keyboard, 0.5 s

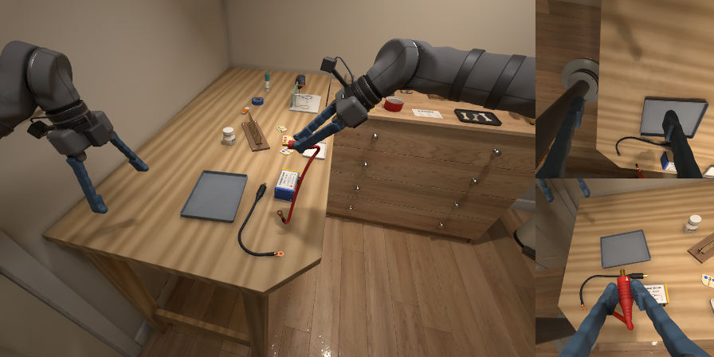R 80 332 500, -66 74 12, 17 0 99, 19. L -332 388 407, 17 98 -5, 27 0 96, 124. Camera 564, 0 67 74, 100 0 0

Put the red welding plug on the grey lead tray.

R> x19 L> a3 s1
